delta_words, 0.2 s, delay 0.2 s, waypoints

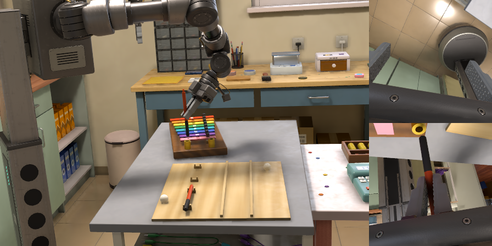R -24 459 1744, -62 72 -30, 42 -1 -91, 10. L -218 258 2342, 0 100 0, 13 0 -99, 110. Base. Camera 1413, -2 27 96, 100 7 0

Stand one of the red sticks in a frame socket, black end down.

R left 1 down 8 away 3 tipnear 1 cw 1 tipleft 1 close 10 L right 0 tipaway 0 B500500500
